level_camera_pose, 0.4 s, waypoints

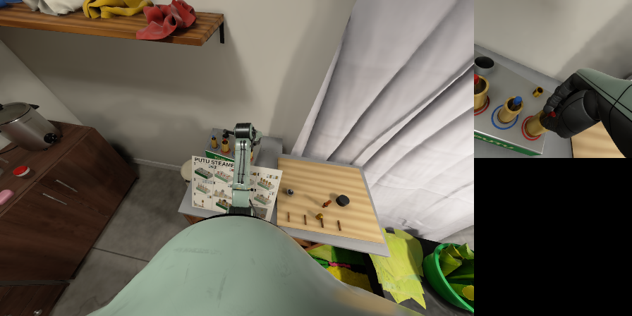R 83 692 595, 0 100 0, 50 0 86, 6, tips 19 42 148, 31 66 151, 8 69 150, -13 52 67. Base. Camera 1648, 2 80 60, 100 -2 0
R521673399500600500550500586006t500500500i500500500m500500500r500500500 B500500500

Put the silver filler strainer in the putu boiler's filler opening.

R525666398500600500550500586026t500491500i500512499m500509500r500499507
